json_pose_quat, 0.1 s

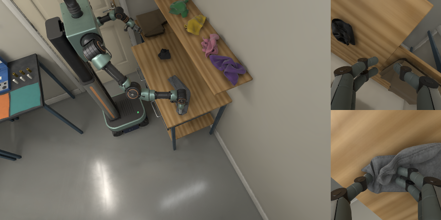R 489 -526 819, 3 5 -100, 52 85 6, 45, tips 0 -35 145, 12 29 146, -12 27 146. L 419 272 952, 48 -13 -87, -41 84 -35, 28, tips 0 23 145, 12 -22 146, -12 -22 146. Base. Camera 211 -1122 2148, 11 43 -90, 93 -36 -6
{"right": {"position": [0.489, -0.526, 0.819], "rotation": [0.009, 0.272, 0.962, 0.030], "gripper": 0.045, "thumb": [0.000, -0.035, 0.145], "index": [0.012, 0.029, 0.146], "middle": [-0.012, 0.027, 0.146]}, "left": {"position": [0.419, 0.272, 0.952], "rotation": [0.224, -0.250, 0.933, -0.129], "gripper": 0.028, "thumb": [0.000, 0.023, 0.145], "index": [0.012, -0.022, 0.146], "middle": [-0.012, -0.022, 0.146]}, "base": [0.000, 0.000, 0.000]}

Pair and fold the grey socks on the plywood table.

{"right": {"position": [0.491, -0.522, 0.816], "rotation": [0.009, 0.273, 0.961, 0.033], "gripper": 0.037, "thumb": [0.000, -0.030, 0.145], "index": [0.012, 0.025, 0.147], "middle": [-0.012, 0.023, 0.146]}, "left": {"position": [0.420, 0.272, 0.952], "rotation": [0.223, -0.250, 0.933, -0.129], "index": [0.012, -0.023, 0.146], "middle": [-0.012, -0.023, 0.146]}}
